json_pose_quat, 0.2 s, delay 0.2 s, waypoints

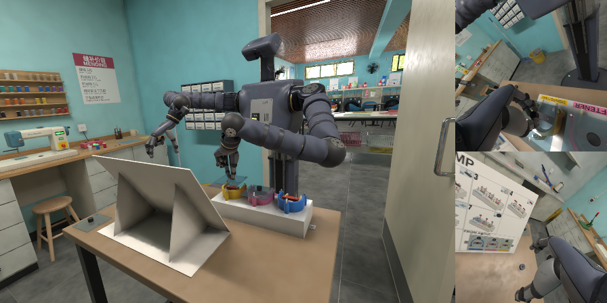R 538 -217 214, 1 0 -100, 93 -37 1, 88, tips 15 -5 124, 24 98 126, 6 98 125, -10 40 66, -22 39 59. L 450 75 143, 0 0 -100, 54 84 0, 9, tips 15 -33 125, 24 -57 126, 6 -57 125, -10 -43 56, -22 -42 51. Base. Camera 994 553 415, -72 -65 -25, -65 75 -7
{"right": {"position": [0.538, -0.217, 0.214], "rotation": [0.003, 0.828, 0.561, 0.002], "gripper": 0.088, "thumb": [0.015, -0.005, 0.124], "index": [0.024, 0.098, 0.126], "middle": [0.006, 0.098, 0.125], "ring": [-0.010, 0.040, 0.066], "little": [-0.022, 0.039, 0.059]}, "left": {"position": [0.450, 0.075, 0.143], "rotation": [0.000, 0.283, 0.959, 0.002], "gripper": 0.009, "thumb": [0.015, -0.033, 0.125], "index": [0.024, -0.057, 0.126], "middle": [0.006, -0.057, 0.125], "ring": [-0.010, -0.043, 0.056], "little": [-0.022, -0.042, 0.051]}, "base": [0.000, 0.000, 0.000]}

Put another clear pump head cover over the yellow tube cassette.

{"right": {"rotation": [0.003, 0.830, 0.558, 0.001], "thumb": [0.015, -0.003, 0.124], "index": [0.023, 0.096, 0.126], "middle": [0.006, 0.097, 0.125], "little": [-0.021, 0.039, 0.060]}, "left": {"position": [0.447, 0.073, 0.141], "rotation": [0.000, 0.299, 0.954, 0.002], "gripper": 0.000, "thumb": [0.016, -0.050, 0.120], "index": [0.023, -0.050, 0.123], "middle": [0.005, -0.051, 0.122]}}
